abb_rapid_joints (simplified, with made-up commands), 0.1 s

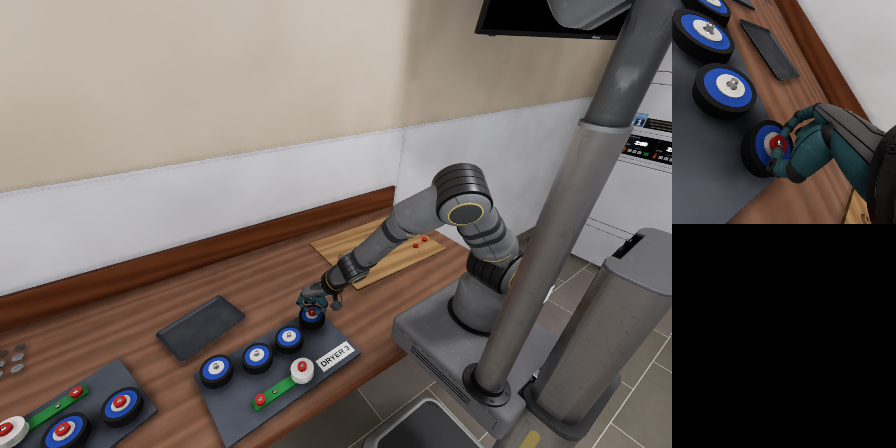R joints -87 34 -40 126 -33 -9 62, 355 310 877, 0 0 -100, 86 51 0, 8, tips 15 24 92, 18 52 93, 6 38 53. Torso joints 586. Base. Camera -183 633 1540, 69 -51 -51, -58 -81 3
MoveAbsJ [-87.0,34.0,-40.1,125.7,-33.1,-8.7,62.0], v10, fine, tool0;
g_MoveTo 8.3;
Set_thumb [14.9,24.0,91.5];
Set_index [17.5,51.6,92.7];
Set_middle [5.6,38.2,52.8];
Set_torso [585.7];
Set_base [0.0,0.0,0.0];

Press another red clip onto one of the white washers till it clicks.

MoveAbsJ [-86.6,33.6,-39.8,125.6,-33.5,-8.3,61.9], v20, fine, tool0;
g_MoveTo 10.7;
Set_thumb [13.7,22.9,91.8];
Set_index [15.5,53.6,92.7];
Set_middle [5.6,38.2,52.7];
Set_base [-0.1,-0.1,0.0];
